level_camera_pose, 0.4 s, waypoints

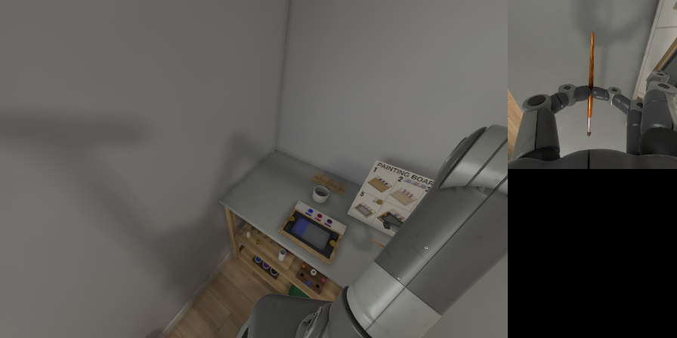R 564 732 299, 7 99 8, 65 -11 75, 0, tips 0 -15 158, 30 106 172, 0 8 160, -30 109 169. Base. Camera 807, 0 68 73, 100 0 0
R641683325507599508565489575000t500500500i500500500m500500500r500500500 B500500500

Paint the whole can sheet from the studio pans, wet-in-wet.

R638661330501599512565490575000t500504498i500503498m500492495r500490506
